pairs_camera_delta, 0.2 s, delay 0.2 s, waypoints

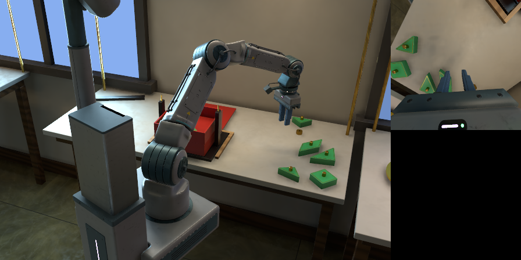R 349 -39 1670, 0 87 50, -40 -46 79, 28. Base. Camera 939, 0 -87 -50

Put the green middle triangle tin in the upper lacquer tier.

position x=+114 y=+43 z=-40 rotation rx=+0.2 ry=+0.6 rz=+0.4 | base forward=+0 left=+0 turn_left=+0.0
